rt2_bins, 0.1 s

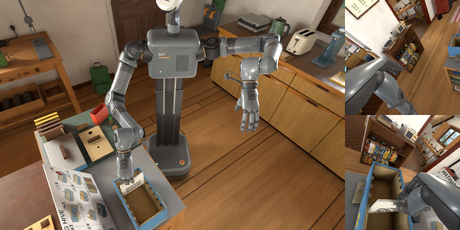R 682 -242 191, 2 1 -100, 100 -2 2, 0, tips 16 35 124, 24 50 125, 6 45 63, -13 41 57. L 557 252 443, 0 0 -100, -100 0 0, 96, tips 17 13 122, 29 -106 123, 6 -107 125, -18 -107 121. Base. Camera 1123 -123 1088, -68 9 -73, 9 99 3

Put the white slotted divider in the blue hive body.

0 128 128 126 128 128 128 254 128 128 128 128 128 128 128 128 128 128 128 128 128 128 128 128 128 128 0 128 128 128 128 128 128 128 128 128 128 128 128 128 128 128
